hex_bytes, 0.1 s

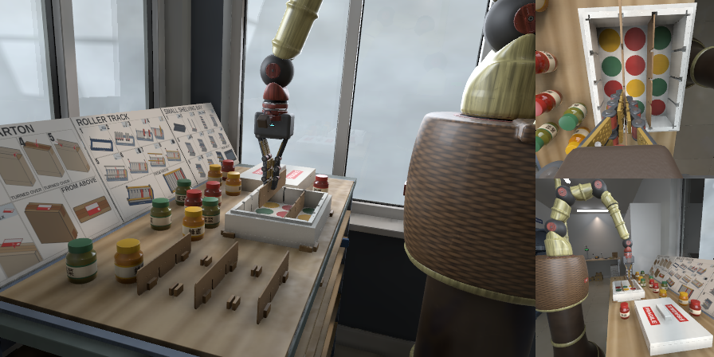R 24 264 965, 1 100 0, 96 -1 -29, 2. Base. Camera 395, 1 26 97, 100 -6 0

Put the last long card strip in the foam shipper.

7F57FD835800800800FFF800800800
